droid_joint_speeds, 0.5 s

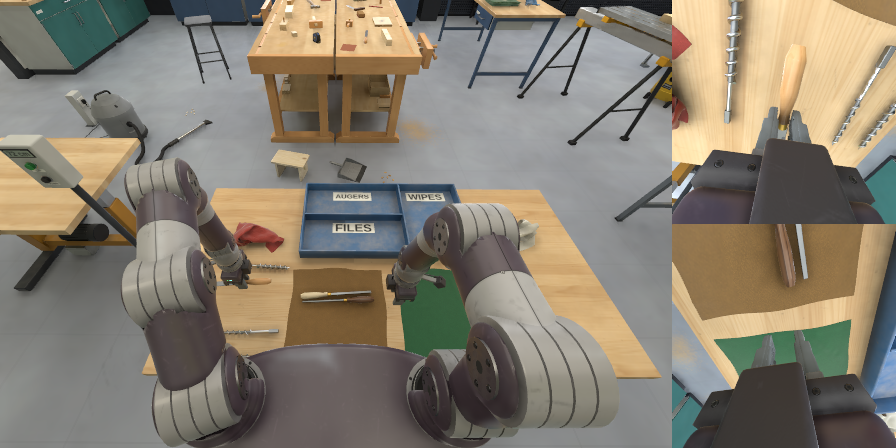R joints 0 1 80 82 1 16 -90, 339 -186 897, 1 0 -100, 100 0 1, 30. L joints 18 49 15 107 -1 9 -105, 395 300 877, 0 0 -100, -100 -5 0, 19. Torso joints 799. Base. Head 0 52. Camera 18 1 1668, 61 0 -79, 0 -100 0

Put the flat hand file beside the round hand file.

[0.00, 0.00, 0.00, 0.00, 0.00, 0.00, 0.00, 0.68, -0.22, -0.06, 0.07, 0.11, -0.02, -0.12, 0.23, 1.00, 0.000, 0.000, 0.000, 0.000, 0.00, 0.00]
